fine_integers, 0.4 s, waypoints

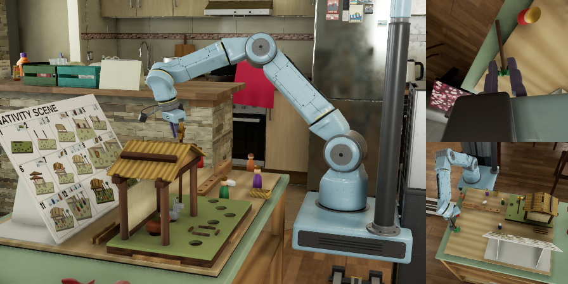R 606 31 118, -17 -17 -97, -71 70 0, 17. Base. Camera -1 1565 446, 29 -93 -21, -95 -30 0
60642,3120,11780,11263,-26838,1343,1724,0,0,0

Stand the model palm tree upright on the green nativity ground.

61030,3021,9127,10939,-26917,1387,1726,8,9,0
